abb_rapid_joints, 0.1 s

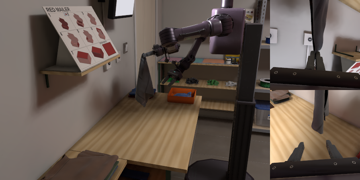R joints 53 53 -109 113 12 -22 55, 430 -35 970, 54 60 -58, 77 -64 5, 62. L joints 81 25 -110 109 20 -108 -84, 564 78 1198, 87 42 -26, -43 90 0, 3. Torso joints 905. Base. Camera 88 1701 1512, 30 -90 -32, -95 -31 -2
T_ROB_R: MoveAbsJ [52.9,52.7,-109.2,112.8,12.3,-22.1,54.8], vmax, fine, tool0;
T_ROB_R: g_MoveTo 61.6;
T_ROB_L: MoveAbsJ [80.6,24.6,-109.9,109.2,19.8,-108.4,-84.4], vmax, fine, tool0;
T_ROB_L: g_MoveTo 2.9;
Set_torso [905.1];
Set_base [0.0,0.0,0.0];

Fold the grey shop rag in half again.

T_ROB_R: MoveAbsJ [46.4,46.9,-109.0,112.3,24.9,-31.1,50.3], vmax, fine, tool0;
T_ROB_R: g_MoveTo 64.1;
T_ROB_L: g_MoveTo 0.2;
Set_base [-0.1,-0.1,0.0];
